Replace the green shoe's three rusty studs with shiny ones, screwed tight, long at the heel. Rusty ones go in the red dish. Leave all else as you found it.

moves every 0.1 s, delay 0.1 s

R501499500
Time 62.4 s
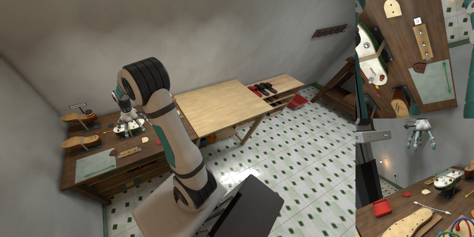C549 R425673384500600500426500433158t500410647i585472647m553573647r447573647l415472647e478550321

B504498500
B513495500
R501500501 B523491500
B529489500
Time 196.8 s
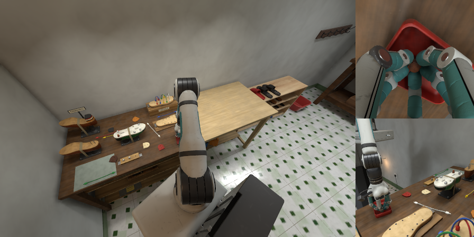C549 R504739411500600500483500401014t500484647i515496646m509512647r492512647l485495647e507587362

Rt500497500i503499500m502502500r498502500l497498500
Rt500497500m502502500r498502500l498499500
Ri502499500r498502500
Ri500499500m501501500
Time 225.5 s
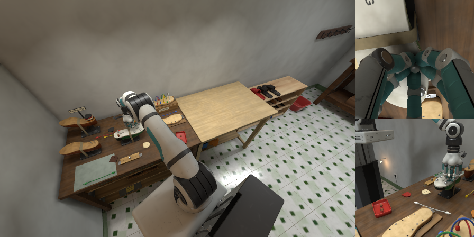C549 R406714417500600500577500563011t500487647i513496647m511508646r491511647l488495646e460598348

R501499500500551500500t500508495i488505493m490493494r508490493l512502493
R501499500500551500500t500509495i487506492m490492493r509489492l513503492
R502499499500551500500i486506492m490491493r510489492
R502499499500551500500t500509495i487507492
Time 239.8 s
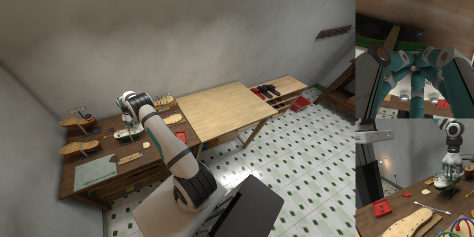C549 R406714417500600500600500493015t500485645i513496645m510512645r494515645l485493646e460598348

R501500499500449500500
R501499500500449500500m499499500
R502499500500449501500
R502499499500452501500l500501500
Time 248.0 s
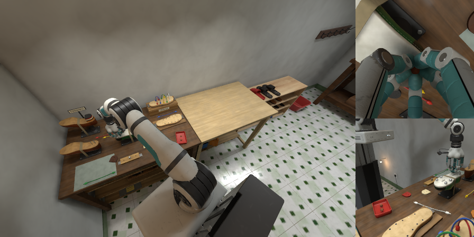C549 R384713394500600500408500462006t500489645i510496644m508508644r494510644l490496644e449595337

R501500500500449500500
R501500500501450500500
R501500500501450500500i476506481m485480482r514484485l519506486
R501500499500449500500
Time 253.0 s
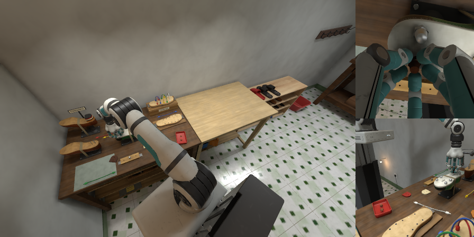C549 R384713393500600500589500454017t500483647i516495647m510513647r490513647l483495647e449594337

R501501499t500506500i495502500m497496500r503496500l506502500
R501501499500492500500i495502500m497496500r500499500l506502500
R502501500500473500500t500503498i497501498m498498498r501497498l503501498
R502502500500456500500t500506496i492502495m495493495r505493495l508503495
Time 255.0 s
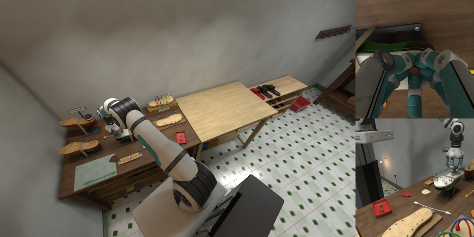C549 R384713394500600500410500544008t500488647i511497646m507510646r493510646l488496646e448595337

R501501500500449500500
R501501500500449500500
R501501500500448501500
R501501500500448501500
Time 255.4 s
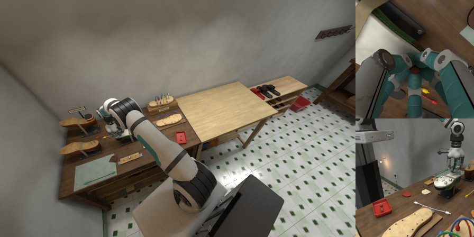C549 R384713394500600500405500468008t500488647i511496646m507510646r493510646l489496646e449595337

R501501500500449500500
R501501500500449500500
R501501500500448500500
R501501500500448500500
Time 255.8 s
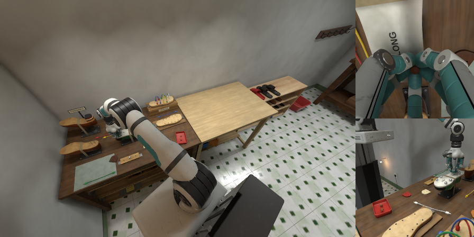C549 R384713394500600500455500411008t500489647i511497646m507510646r493510646l489496646e448595337

R501501500500448500500
R501501500500449500500
R501501500500449501500
R501501499500456501500
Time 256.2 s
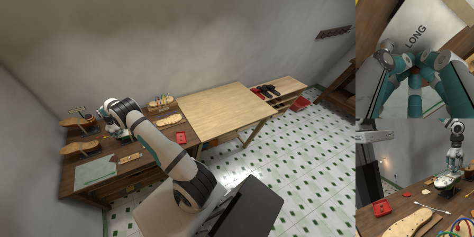C549 R384713394500600500531500405008t500489646i511497646m507510646r493510646l489496646e449595337

R501501499500476500500
Rr509490492l511507492
hold
hold
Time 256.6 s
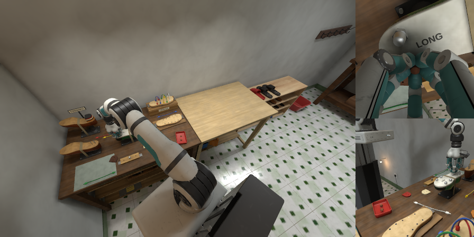C549 R384713394500600500558500418008t500489646i511497646m507510646r493510646l489496646e449595337

R502500500t500506497i492502496m495492495r505493496l507504496
Rt500501499i499500499m499499499r501499499l501500499
R502499499t500499500i501500500m500501500r499500500l500499500
R502498499500504500500l499500500
R501499500500522500500t500499500i501500500m500501500r500501500l499500500
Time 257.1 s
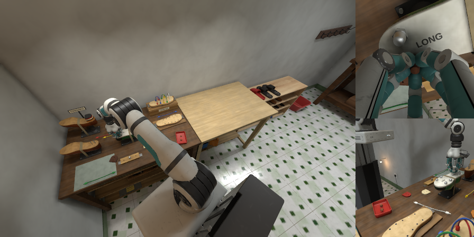C549 R384713394500600500557500418011t500487647i513496647m508511647r492511647l487496646e449594337

R501499500500541500500m501501500r500501500
R502499500500549500500t500497499i503499499m502503499r498503499l497499499
R501499500500551500500l497499499
R501499500500551500500t500498500m501502500r498501500l498499500
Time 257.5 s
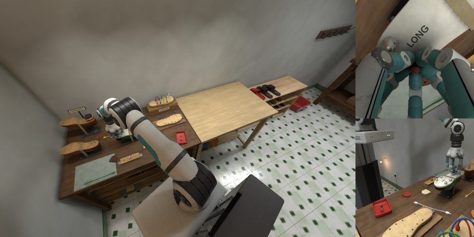C549 R384713394500600500499500400015t500485646i514496646m509513646r492513646l486496646e449595337

R502499499500550500500i501499501
R502498499500550500500t500499501
R501498500500551500500t500499500
R501499500500551500500
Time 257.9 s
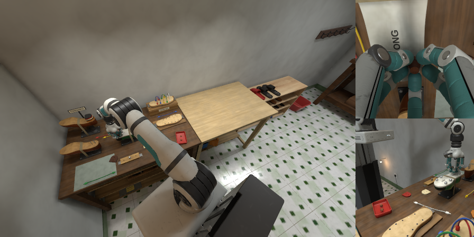C549 R384712393500600500430500429018t500483647i516495647m510514647r490514646l484495646e449594337

R502500500500551500500
R502499500500551500500
R501499500500550500500
R501499500500550500500
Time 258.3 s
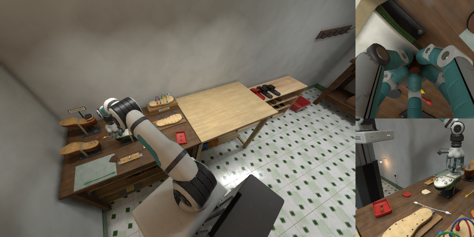C549 R384713393500600500400500499018t500483646i516495647m510514647r490514646l484495646e449595337

R502499500500551500500
R502498500500551501500
R501498500500550501500
R501499500500550500500
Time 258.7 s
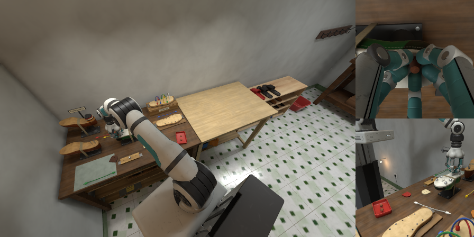C549 R384713393500600500428500570018t500483646i516495647m510514647r490514646l484495646e449594337

R501500500500551500500
R502499499500551500500
R502498499500551500500
R501498500500550500500
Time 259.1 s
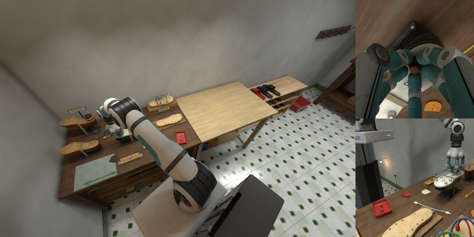C549 R384713393500600500498500600018t500483646i516495647m510514647r490514646l484495646e449594337

R501499500500550500500
R502500500500551500500
R502499500500551501500
R502499500500551501500
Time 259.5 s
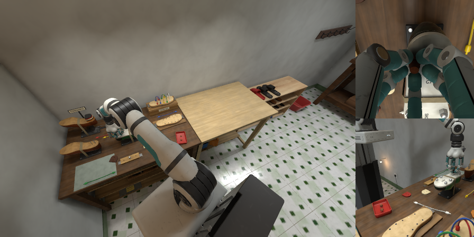C549 R384713393500600500569500573018t500483646i516495647m510514647r490514646l484495646e449594337

R501498500500551500500
R501499500500550500500
R501499500500550500500
R502499499500551500500
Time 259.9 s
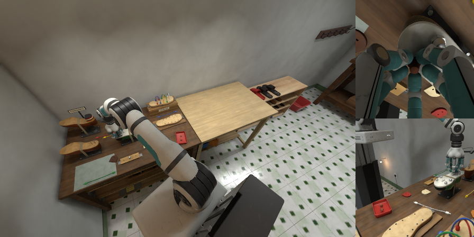C549 R384713394500600500600500504018t500483646i516495647m510514647r490514646l484495646e449595337

R502499499500546500500t500502500i498501500m499498500r501499500l501500501
R501499500500526500500t500505500i495502500m497496500r503496500l504501501
R501500500500508500500i495502500m497496500
R502501500t500505500i494502500m497496500r503496500l506502500
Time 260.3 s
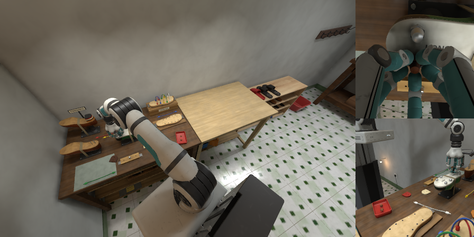C549 R384713394500600500588500453013t500486647i514496647m509512647r491512647l486495647e449595337

R502501500500494500500t500501500i499500499m500499500r500500499l506502499
R502501500500475500500t500503499i495502497m497496498r503496498l505502497
R502502499500457500500t500506496i491503494m495492494r506492495l509503494
R502501499500450500500r506493495
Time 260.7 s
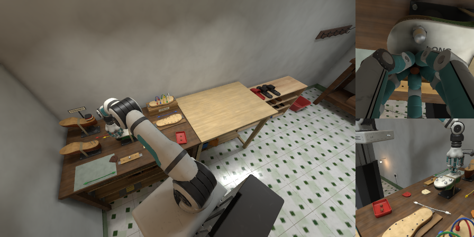C549 R384713394500600500597500476010t500488647i512496647m507512647r492511647l488496648e449595337

R502501500500449500500t500505497m496492495
R502501500500448500500l508504495
R502501500500448500500i492502496m497493496
R502501500500448500500r506495496
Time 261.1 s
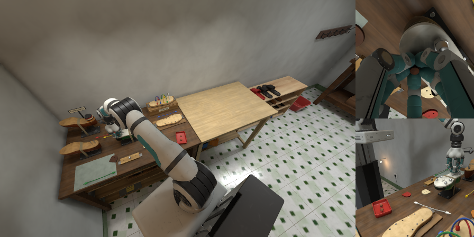C549 R384713394500600500586500550009t500488646i512496647m507511646r492510646l488495647e449595337

R502501500500448500500
R502501500500448500500
R502501500500448500500
R502501500500448500500
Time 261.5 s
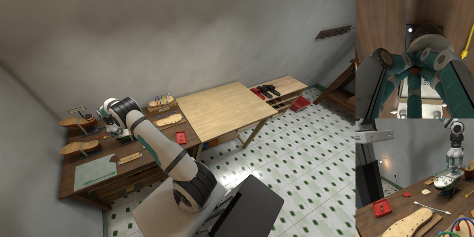C549 R384713394500600500526500597009t500488646i512496647m507511646r492510646l488495647e449594337

R502501500500449500500
R502501501500449500500
R501501501500448500500
R501501500500448500500
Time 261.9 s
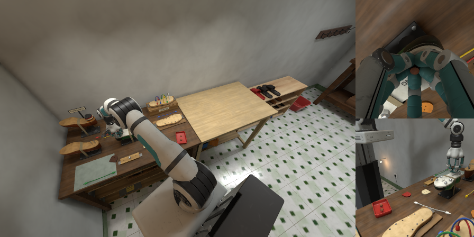C549 R384713394500600500451500587009t500488646i512496647m507511646r492510646l488495647e449595337

R501501500500448500500
R501501501500448500500l508505495
R501501501500448500500
R501501500501448500500
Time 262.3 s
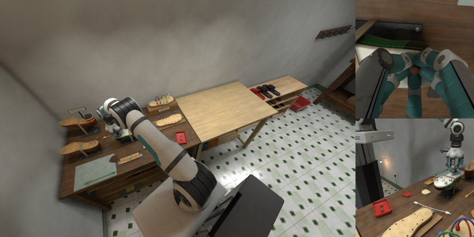C549 R384713394500600499404500527009t500488646i512496647m507510646r492510646l488495647e449595337

R501501500501448500500
R501501500500448500500
R501501500500449500500
R501501500500449500500
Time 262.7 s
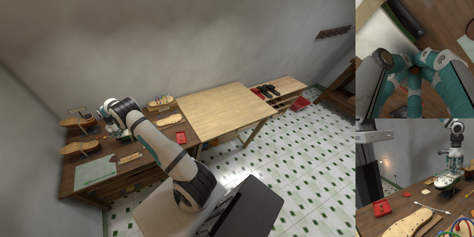C549 R384713394500600500412500452009t500488646i512496647m507511646r492510646l488496647e448595337

R501501500500448500500
R501501500500448501500
R501501500500448501500
R501501500500448501500
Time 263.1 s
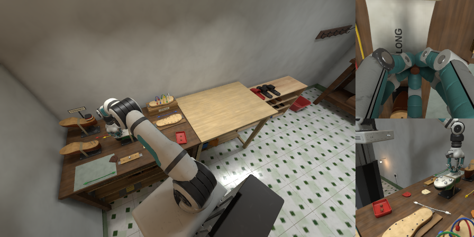C549 R384713394500600500471500404009t500488646i512496647m508511646r493510646l488496647e449595337

R501501499501448500500
R501501499501448500500
R501501499500455500500
R502501500500474500500
